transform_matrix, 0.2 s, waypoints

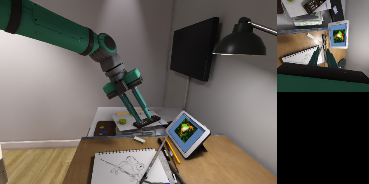R 583 620 138, 36 38 -85, 68 51 52, 30. Camera 907 259 366, -67 69 -27, 70 71 5
matrix: -0.635 0.683 0.362 0.583 0.769 0.514 0.380 0.620 0.074 0.520 -0.851 0.138; gripper: 0.030

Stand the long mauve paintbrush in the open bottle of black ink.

matrix: -0.567 0.783 0.255 0.614 0.800 0.449 0.398 0.626 0.197 0.430 -0.881 0.118
